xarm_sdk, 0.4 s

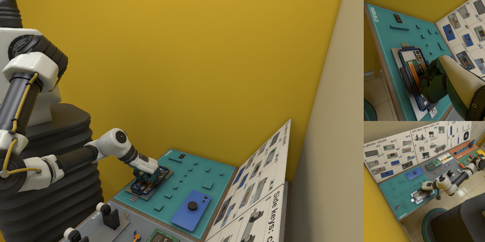R 216 -362 15, 0 0 -100, 81 -59 0, 0, tips 17 37 105, 19 56 106, 7 44 69, -10 40 61, -22 39 55. Base. Camera -166 -872 521, 69 62 -37, 67 -74 1
arm.set_servo_cartesian([215.9, -361.6, 14.7, 179.9, -0.2, 53.9])
arm.set_gripper_position(0)
arm.move_thumb(17.5, 37.5, 104.7)
arm.move_index(18.9, 55.7, 105.5)
arm.move_middle(6.7, 43.7, 68.5)
arm.move_ring(-10.1, 39.7, 61.2)
arm.move_little(-21.6, 39.4, 55.2)
base.move(0.0, 0.0, 0.0)

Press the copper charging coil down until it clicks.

arm.set_servo_cartesian([209.8, -369.2, 35.4, 179.8, 0.2, 54.0])
arm.set_gripper_position(5)
arm.move_thumb(18.0, 35.8, 106.2)
arm.move_index(18.9, 57.6, 107.3)
arm.move_middle(5.8, 44.3, 72.5)
arm.move_ring(-10.1, 39.9, 64.6)
arm.move_little(-21.3, 40.0, 57.7)
base.move(0.2, 0.0, 0.0)
